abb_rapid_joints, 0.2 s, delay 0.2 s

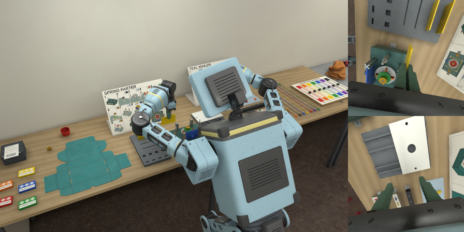R joints 135 31 -90 72 -81 100 -48, 614 -224 980, -1 0 -100, 100 -2 -1, 60. L joints 136 36 -88 92 101 -101 -33, 542 190 984, 0 2 -100, 100 -1 0, 3. Torso joints 330. Base. Camera -766 738 2002, 74 -33 -58, -42 -91 -1
T_ROB_R: MoveAbsJ [135.3,31.4,-89.8,71.7,-81.4,100.4,-47.8], vmax, fine, tool0;
T_ROB_R: g_MoveTo 60.0;
T_ROB_L: MoveAbsJ [136.2,36.0,-87.5,92.0,101.3,-101.2,-33.4], vmax, fine, tool0;
T_ROB_L: g_MoveTo 2.7;
Set_torso [329.6];
Set_base [0.0,0.0,0.0];

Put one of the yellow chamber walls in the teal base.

T_ROB_R: MoveAbsJ [135.5,31.4,-89.7,71.7,-81.3,100.6,-47.7], vmax, fine, tool0;
T_ROB_L: MoveAbsJ [137.1,24.5,-87.3,88.6,103.1,-100.1,-25.1], vmax, fine, tool0;
T_ROB_L: g_MoveTo 0.0;
Set_torso [327.8];
